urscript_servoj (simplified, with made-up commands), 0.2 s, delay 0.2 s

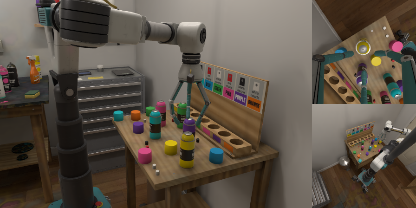R joints 88 110 -97 135 84 -84 -84, 279 -523 1022, 0 0 -100, -31 95 0, 64, tips 0 -38 199, 33 19 200, -33 19 200. Torso joints 470. Base. Camera -273 -1122 1364, 54 78 -33, 82 -57 1
servoj([1.5408, 1.9258, -1.6855, 2.3485, 1.4737, -1.4594, -1.4576])
rq_move(162)
set_thumb([0.000, -0.038, 0.199])
set_index([0.033, 0.019, 0.200])
set_middle([-0.033, 0.019, 0.200])
set_torso([0.470])
set_base([0.000, 0.000, 0.0000])

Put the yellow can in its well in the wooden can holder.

servoj([1.5366, 1.9547, -1.7295, 2.3185, 1.4425, -1.4217, -1.5129])
set_thumb([0.000, -0.039, 0.200])
set_torso([0.471])
set_base([0.000, 0.000, -0.0002])
